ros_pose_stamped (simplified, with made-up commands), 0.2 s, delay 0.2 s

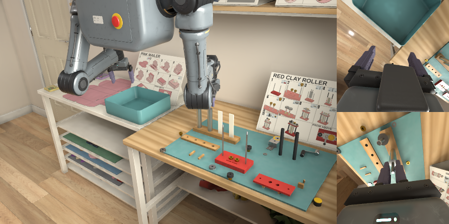R 411 -50 169, 0 0 -100, 99 -16 0, 18. L 255 382 267, 23 12 -97, 49 -87 2, 94. Base. Camera -712 -811 783, 66 61 -43, 65 -76 -7
right_pose: {position: {x: 0.4108, y: -0.0497, z: 0.1693}, orientation: {x: -0.763, y: -0.646, z: -0.001, w: 0.001}}
right_gripper: {position: 0.0177}
left_pose: {position: {x: 0.2552, y: 0.3822, z: 0.2666}, orientation: {x: -0.958, y: -0.254, z: -0.129, w: 0.027}}
left_gripper: {position: 0.0940}
base: {forward: 0.0000, left: 0.0000, turn_left: 0.000}

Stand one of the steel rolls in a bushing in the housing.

right_pose: {position: {x: 0.4112, y: -0.0495, z: 0.1729}, orientation: {x: -0.763, y: -0.646, z: -0.001, w: 0.001}}
right_gripper: {position: 0.0000}
left_pose: {position: {x: 0.2553, y: 0.3822, z: 0.2667}, orientation: {x: -0.958, y: -0.254, z: -0.129, w: 0.026}}
base: {forward: 0.0000, left: 0.0001, turn_left: 0.000}
